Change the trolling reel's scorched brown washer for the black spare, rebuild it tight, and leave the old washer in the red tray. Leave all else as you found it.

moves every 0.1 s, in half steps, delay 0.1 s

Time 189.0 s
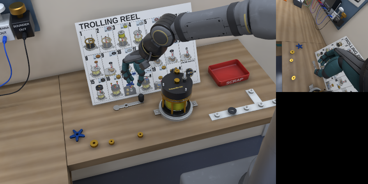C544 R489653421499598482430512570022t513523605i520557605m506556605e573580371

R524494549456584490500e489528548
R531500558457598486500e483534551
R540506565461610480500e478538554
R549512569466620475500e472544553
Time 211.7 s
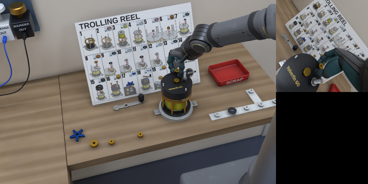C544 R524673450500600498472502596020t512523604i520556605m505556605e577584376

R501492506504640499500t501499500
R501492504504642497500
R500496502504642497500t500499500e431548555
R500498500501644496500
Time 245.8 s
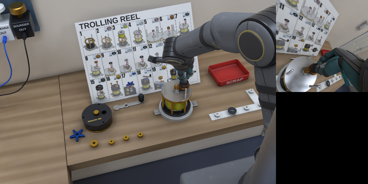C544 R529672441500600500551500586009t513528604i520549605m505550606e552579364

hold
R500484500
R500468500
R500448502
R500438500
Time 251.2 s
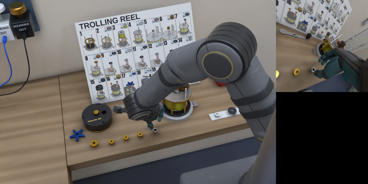C544 R502694413500600500552500586029t512518605i520562606m505557604e535587363

Rt501474499i495525498m500481469
Rt501476498i495521497m501487465
Ri496513497m501495478
Rt500493498m500498488
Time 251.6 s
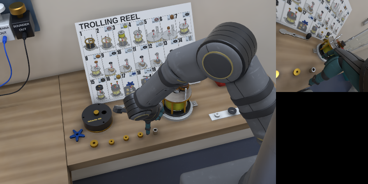C544 R502694413500600500552500586058t513492604i514588604m505537567e535587363

Rm500499495
Rm500500497
R502490502t500508500i500495501
R505474503t500512497i500490499
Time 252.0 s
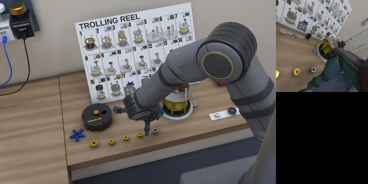C544 R502693413500600500551500586058t513491603i513588604m505537563e535587363

R507444507500500502500t500515490i500488494
R509410509501500504500t500513487i500490490
R512384512503500504500t500511490i500491487
R514372512503500504500t500504495i500491492
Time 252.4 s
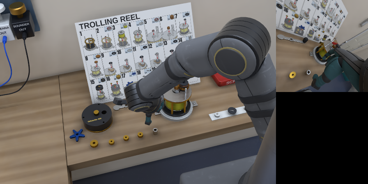C544 R503684414499600500551500586035t513507594i513573598m505537563e539583361

R524376525503500504500t500504498i500497495
R541392542503500506500t500503499i500497499
R560420564t500502499i500499499
R577456583503500504500t500504499i500495499m500500499
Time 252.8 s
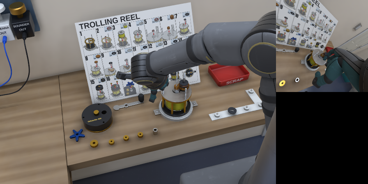C544 R509662420496600502551500586026t513513591i513567592m505537563e553576353

R587482594503500504500t500501500i500499500
R590496598503500504500t500503500i500496500
R582498587503500504500t500499500i500501500m500500501
R565500569503500504500t500499500m500500501
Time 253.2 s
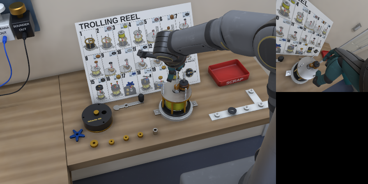C544 R523660435494600503551500586023t513515590i513564591m505537562e557575355

R543500546
R524500525
hold
hold
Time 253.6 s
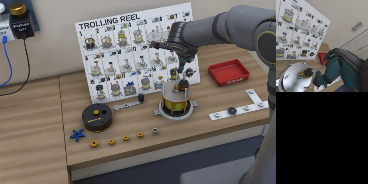C544 R529660441493600504551500586025t513514590i513565591m505537563e557576357

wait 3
R500502500
R502504500e509500509
R502506500e514500512
R504504499498500498500e519500515
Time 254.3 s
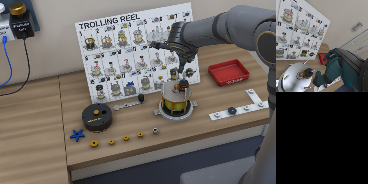C544 R529660441493600504551500586025t513514590i513565591m505537563e557576357

Re520502515
R500498500500500500500e522502513
R500494502e522502511
Re517500506
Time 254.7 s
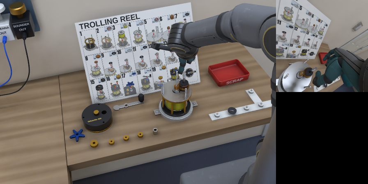C544 R529661441493600504551500586025t513514590i513565591m505537563e562576360

R500494502500500502500
hold
hold
hold
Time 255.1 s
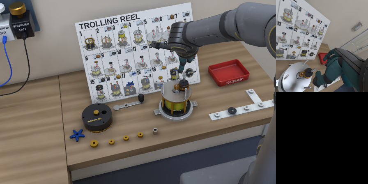C544 R529660441493600504551500586025t513514590i513565591m505537563e563576360

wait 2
Re514502512
Re525504518
R502500502e536508525
Re539510529
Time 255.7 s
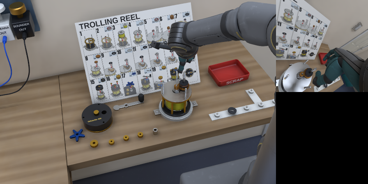C544 R529660441493600504551500586025t513514590i513565591m505537563e566576362

Re546514534
Re550518539
Re557526546
Re565536553
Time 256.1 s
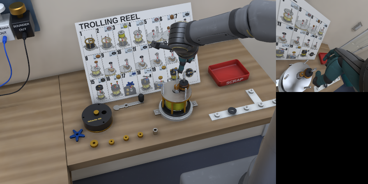C544 R529660441493600504551500586025t513514590i513565591m505537563e572578367

Re569546558
Re570558564
Re567570567
Re563580567
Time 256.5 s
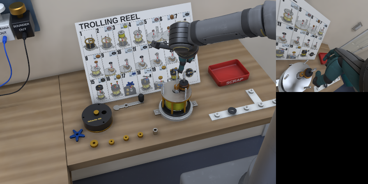C544 R529660441493600504551500586025t513514590i513565591m505537563e586588379

Re547572554
hold
hold
hold
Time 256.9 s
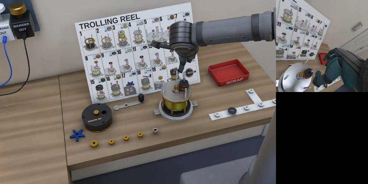C544 R529660441492600504551500586025t513514590i513565591m505537563e592597385

hold
hold
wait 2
R500514500
R500530500
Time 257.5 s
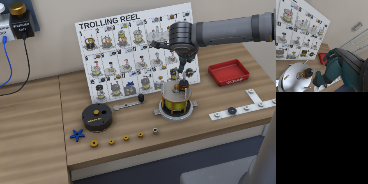C544 R529660441492600504551500586025t513514590i513565591m505537563e592597385

R500556500e494518517
R500574498e493526523
R500578498e492528526
R500568500e491524522
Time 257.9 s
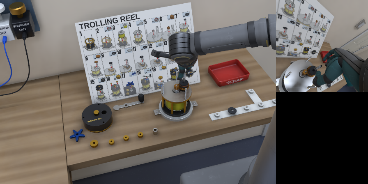C544 R529671441493600504551500586025t513514590i513565591m505537563e591600389

R500550500502500500500e492518517
R500534500
R500518500
hold
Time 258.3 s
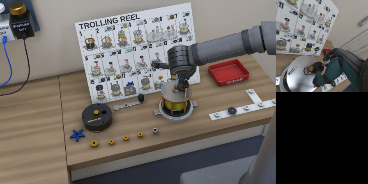C544 R528678441493600505551500586025t513514590i513565591m505537563e590603391

hold
Rt500502500i500498500
Rt501504500i501495500
hold
Ri500495500
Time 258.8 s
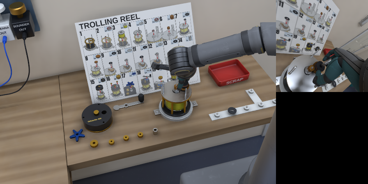C544 R528678441493600505551499586020t514517590i514562591m505537563e590603391

Rt500502500i500495500
hold
Rt500503500i500496500
Rt500503500i500496500
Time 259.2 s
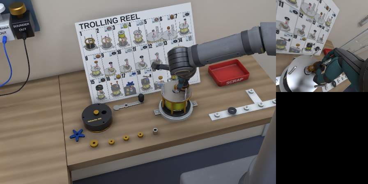C544 R528678441493600505551499586016t514519590i514557591m505537563e590603391

Rt500501500i500500501
Ri500498499m500500499
Rt500502499i500496498m500500497
Ri501496498
Rt500504499i501495499m500500497
Rt500505498i501494498m500500497
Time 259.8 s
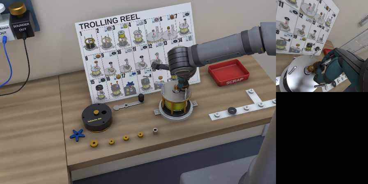C544 R528678441493600505551499586015t514520591i514557591m505537560e590603391

Rt500504498
Rt500505498m500500497
Rt500504498
Rt500502499i500496499m500500497
hold
R500496502i501496499m500500499
R500484502t500503499i501495499
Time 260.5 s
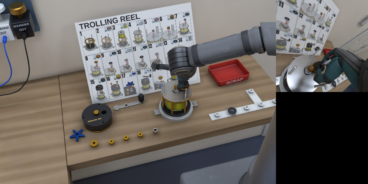C544 R528678441493600505551499586015t514520591i514557592m505537555e590603391

R500468502t500502499i501496499
R500452500m500500501
R500444500
R500442500e508484483
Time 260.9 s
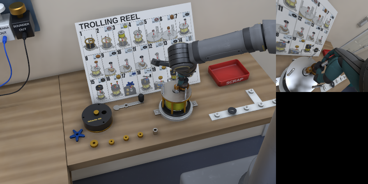C544 R528673441493600505551499586015t514520591i515557592m505537555e590600389

R502446500
R502452500
R500464500
hold
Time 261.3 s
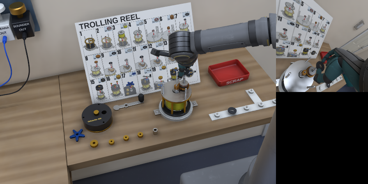C544 R528665441493600505551499586015t514520591i515557592m505537556e591598387

hold
hold
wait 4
R509498505500496500500
R518498509500492500500
